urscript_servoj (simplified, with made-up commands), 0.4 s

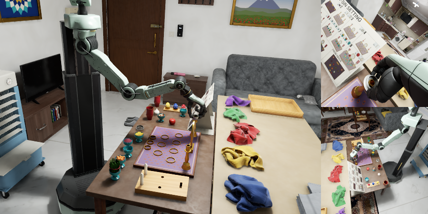R joints -46 42 72 12 -77 -20, 550 573 953, 2 1 -100, 39 92 2, 41, tips 19 26 149, 31 85 150, 8 87 150, -14 51 68. Torso joints 645. Base. Camera 1737 -414 1642, -79 47 -39, 50 87 5
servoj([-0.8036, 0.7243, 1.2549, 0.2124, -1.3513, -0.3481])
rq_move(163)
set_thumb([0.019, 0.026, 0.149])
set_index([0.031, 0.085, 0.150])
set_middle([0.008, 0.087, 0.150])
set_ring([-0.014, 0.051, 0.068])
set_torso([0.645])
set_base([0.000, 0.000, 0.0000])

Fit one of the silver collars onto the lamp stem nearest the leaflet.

servoj([-0.8035, 0.7149, 1.2400, 0.2136, -1.3266, -0.3533])
rq_move(195)
set_thumb([0.021, 0.042, 0.146])
set_index([0.030, 0.077, 0.149])
set_middle([0.008, 0.078, 0.148])
set_base([0.000, 0.000, -0.0003])
